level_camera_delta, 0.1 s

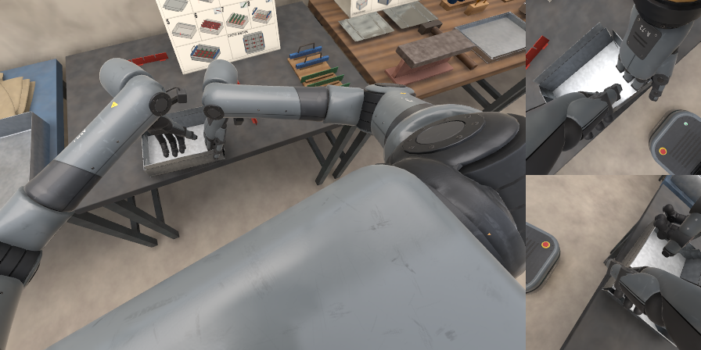R -98 603 400, 43 89 15, -85 45 -26, 0, tips 67 96 79, 27 81 104, 6 77 106, -16 79 105. L -225 530 293, 19 74 -64, 22 -67 -71, 0, tips 67 -95 79, 27 -81 105, 6 -85 111, -16 -79 105. Base. Camera 1458, 0 91 42, 100 0 0

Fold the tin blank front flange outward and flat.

R507514502499500495500t500500500i500500501m500522508r500500500 L499501504500500500500t500500500i500500500m500499501r500500500 B500500500
